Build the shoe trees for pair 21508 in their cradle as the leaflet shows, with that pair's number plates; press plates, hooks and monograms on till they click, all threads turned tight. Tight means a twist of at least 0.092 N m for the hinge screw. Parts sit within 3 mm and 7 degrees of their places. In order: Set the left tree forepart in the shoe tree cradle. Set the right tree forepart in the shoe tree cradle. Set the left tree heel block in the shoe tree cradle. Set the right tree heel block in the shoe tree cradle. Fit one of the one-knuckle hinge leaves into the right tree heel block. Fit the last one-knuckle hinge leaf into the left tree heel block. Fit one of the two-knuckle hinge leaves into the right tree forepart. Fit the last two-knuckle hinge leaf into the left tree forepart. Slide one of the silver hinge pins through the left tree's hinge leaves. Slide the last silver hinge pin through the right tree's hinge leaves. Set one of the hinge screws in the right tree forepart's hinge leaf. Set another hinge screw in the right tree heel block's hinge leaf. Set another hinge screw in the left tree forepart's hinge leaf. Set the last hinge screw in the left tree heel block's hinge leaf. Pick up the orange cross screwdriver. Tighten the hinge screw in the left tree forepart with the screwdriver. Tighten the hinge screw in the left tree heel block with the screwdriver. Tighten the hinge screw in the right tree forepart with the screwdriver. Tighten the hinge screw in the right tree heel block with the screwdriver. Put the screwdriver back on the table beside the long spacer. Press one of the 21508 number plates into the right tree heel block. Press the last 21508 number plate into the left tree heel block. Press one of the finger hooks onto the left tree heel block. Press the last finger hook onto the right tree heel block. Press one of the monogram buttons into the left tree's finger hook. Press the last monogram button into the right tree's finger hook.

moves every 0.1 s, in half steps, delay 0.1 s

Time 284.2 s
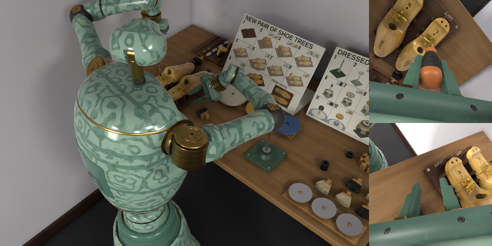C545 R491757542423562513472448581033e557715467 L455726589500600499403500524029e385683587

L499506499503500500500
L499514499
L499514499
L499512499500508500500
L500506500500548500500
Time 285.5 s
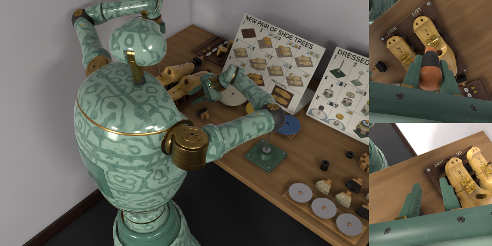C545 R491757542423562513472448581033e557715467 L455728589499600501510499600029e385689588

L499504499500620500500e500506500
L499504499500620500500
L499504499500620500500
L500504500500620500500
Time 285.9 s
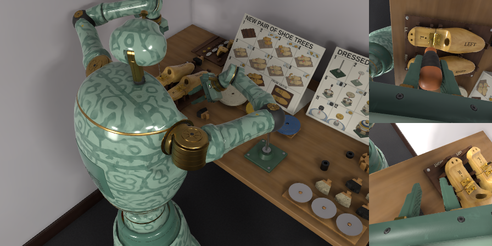C545 R491757542423562513472448581033e557715467 L455729589499600501583500556029e385690589

L500504500499622501500
L500504500499620501500
L499504499500620500500
L499504499499620499500e499508499
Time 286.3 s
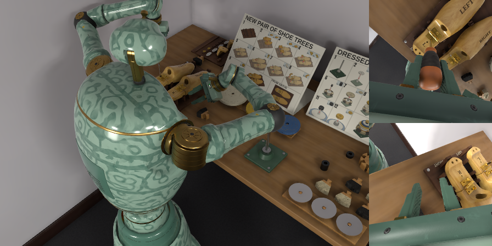C545 R491757542423562513472448581033e557715467 L455729589499600501596501473029e386692589

L500504500499622501500
L500504500499622501500
L500504500499622501500
L499504499499620501500
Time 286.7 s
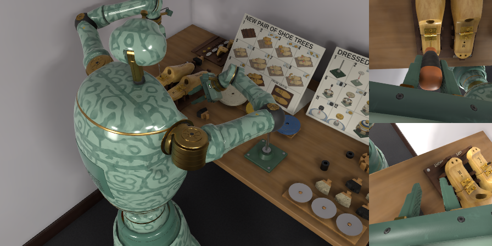C545 R491757542423562513472448581033e557715467 L455729589499600501541501409029e386694590

L499504499500612500500
L500504497500572500500
hold
hold
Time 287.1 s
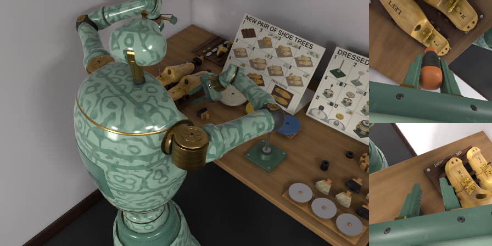C545 R491757542423562513472448581033e557715467 L455729589500600501470501405029e387696590

L500504500
L500504500497498500500
L499496499497486500500
L499490499500466500500
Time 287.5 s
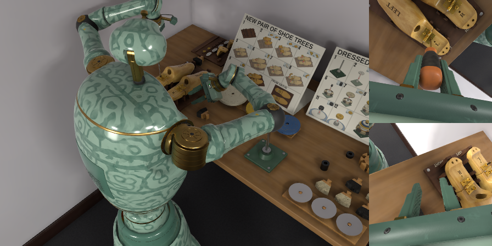C545 R491757542423562513472448581033e557715467 L455729589499600501468501405029e387696590

Re501500499 L499488499500432500500e497484497
L500492497500402500500
L499496499500386500500
L499498499500386500500
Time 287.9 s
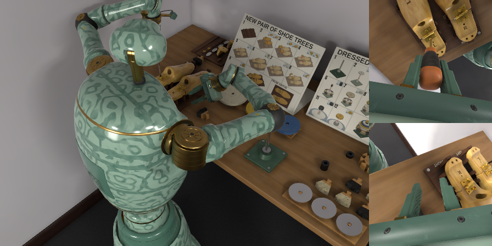C545 R491757542423562513472448581033e557715467 L455727589499600500514500401029e387694590

L499498499501386499500
L499498499501384499500
L499498499500384500500
L499498499500386500500
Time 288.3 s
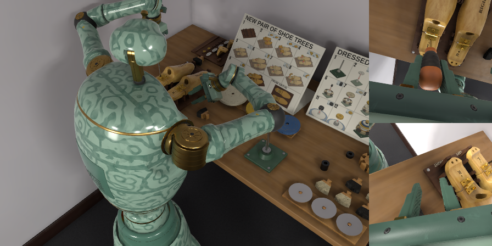C545 R491757542423562513472448581033e557715467 L455727589500600501583501445029e386692589

L500498500500386500500
L500498497500384500500
L500498497499382499500
L499498499501384499500e496488496
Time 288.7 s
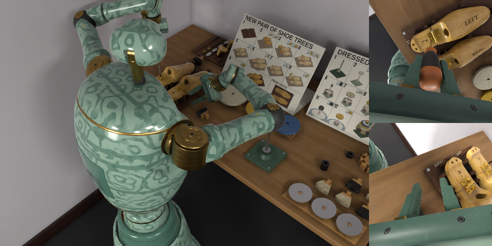C545 R491757542423562513472448581033e557715467 L455727589499600500597501525029e386690589

L500500500500384500500
L501498499500386500500
L501498499500386500500
L499498499501386499500
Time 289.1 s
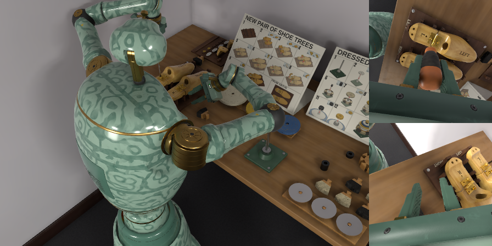C545 R491757542423562513472448581033e557715467 L455727589499600500545500589029e385688588

L499498499501384499500
L500498500499384499500e496486496
L500498500499384499500
L500498500500384500500
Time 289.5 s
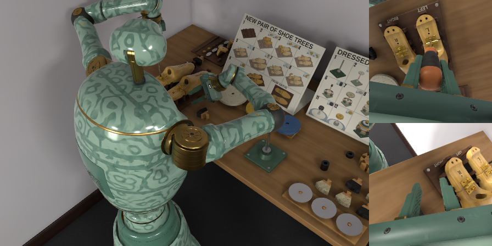C545 R491757542423562513472448581033e557715467 L455727589499600500463499593029e385686588

L500500500501384499500
L500500500501392499500
L499506499499430499500
L499512499
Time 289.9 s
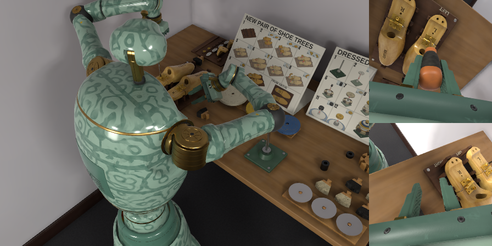C545 R491757542423562513472448581033e557715467 L455727589499600501407499536029e385684587

L499510499500496500500
L499504499
hold
hold
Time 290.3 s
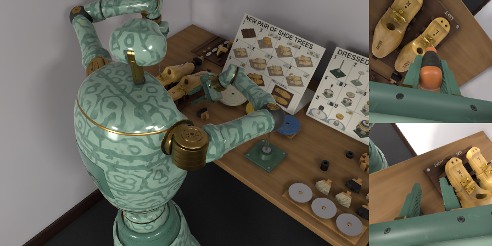C545 R491757542423562513472448581033e557715467 L455729589500600500403500524029e384684587

L499502499500550500500
L499502499500598500500
L499504499500618500500
L499504499501620501500e501506501
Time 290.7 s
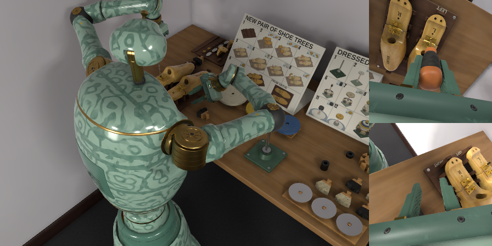C545 R491757542423562513472448581033e557715467 L455729589500600500423500563029e384685587

L499504499501622501500
L500504500500622503500
L500504500499622501500
L499504499500622500500
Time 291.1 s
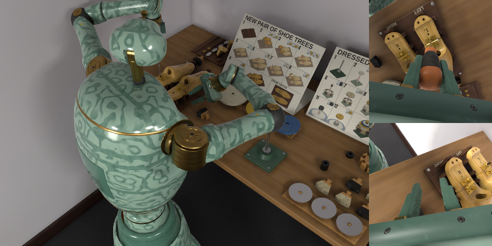C545 R491757542423562513472448581033e557715467 L455729589499600500499500600029e385687588

L499504499500622500500
L499504499500620500500
L500504500500622500500
L499504499500622500500
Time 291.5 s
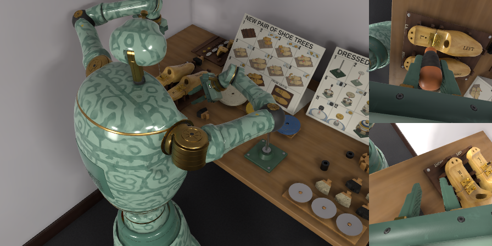C545 R491757542423562513472448581033e557715467 L455729589499600501575500566029e385689588

L499504499500622500500e499504499
L499504499500622500500
L500504500499620501500
L500504500499622501500
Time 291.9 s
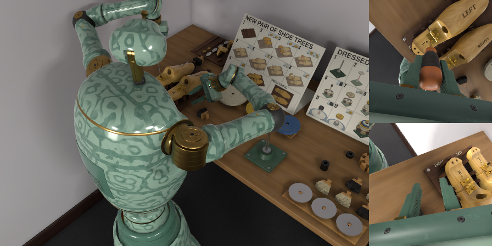C545 R491757542423562513472448581033e557715467 L455729589500600501599501484029e385691589

L500504500499622501500
L499504499500622500500
L499504499500622500500
L499504499499622501500
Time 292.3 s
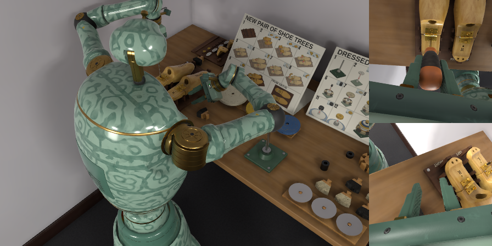C545 R491757542423562513472448581033e557715467 L455729589500600501551501414029e386693589

L501504499499622501500
L501504499499614501500
L499504499499572501500e501502501
L499502499499530499500
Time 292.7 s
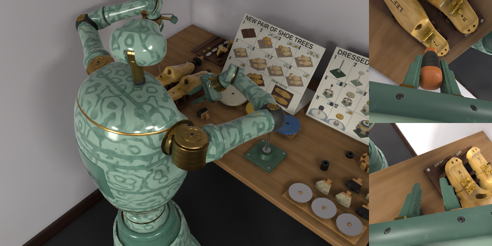C545 R491757542423562513472448581033e557715467 L455729589499600501473501404029e387695590

hold
hold
L500494497499486501500
L500488497499464501500
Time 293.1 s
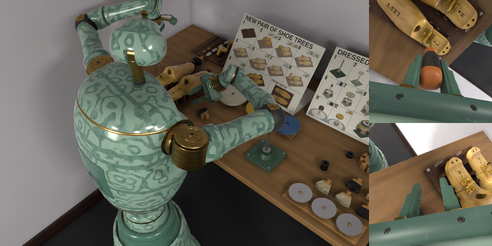C545 R491757542423562513472448581033e557715467 L455729589500600501468501405029e386695590

L499488499500432500500
L499494499500402500500
L499498499500388500500
L500498500501384499500
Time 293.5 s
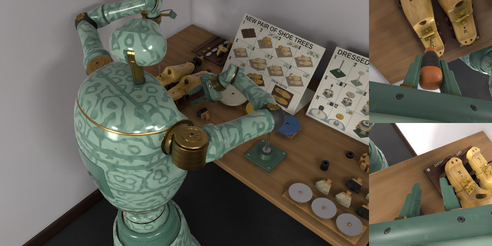C545 R491757542423562513472448581033e557715467 L455728589499600500524500403029e387693590

L500498500501384499500
L499498499500384500500
L499498499500386500500
L499498499500384500500e495484494
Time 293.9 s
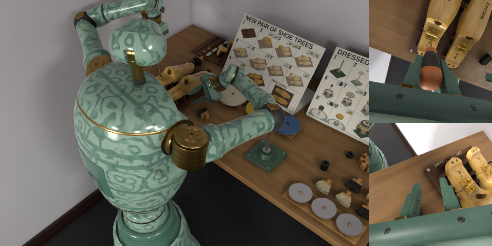C545 R491757542423562513472448581033e557715467 L455727589499600500588501453029e386692589

L499498499500384500500
L499498499501386499500
L500498497501386499500
L500498497500384500500
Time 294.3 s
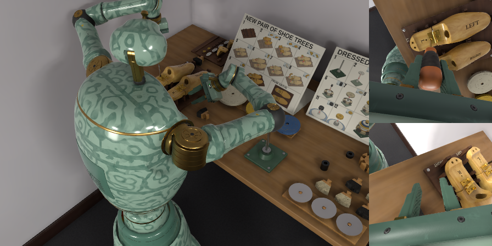C545 R491757542423562513472448581033e557715467 L455727589500600501594500535029e385689588

L500498497499384499500
L500498500499384499500
L500498500500384500500
L500498500500384500500
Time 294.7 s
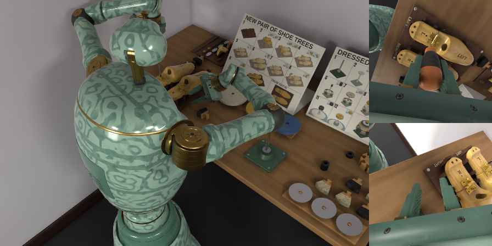C545 R491757542423562513472448581033e557715467 L455727589500600500535500594029e385688588

L501498499500386500500
L499498499501386499500
L499500499501384499500e497482494
L500500500499384499500
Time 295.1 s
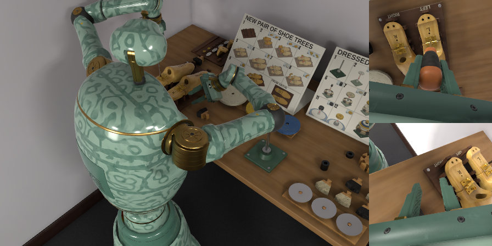C545 R491757542423562513472448581033e557715467 L455727589499600501454499589029e385686588

L500498500499384499500
L500500500499392499500e500502500
L500506500501432499500
L499512499
